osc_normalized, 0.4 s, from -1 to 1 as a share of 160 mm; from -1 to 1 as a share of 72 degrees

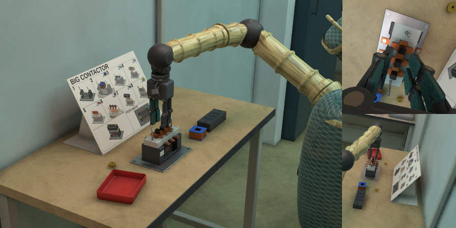R 681 111 152, -1 0 -100, 100 -8 -1, 30. Camera -102 1670 937, 39 -83 -40, -90 -44 1

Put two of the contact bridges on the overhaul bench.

[0.005, 0.028, -0.136, 0.000, 0.000, 0.000, 0.46]
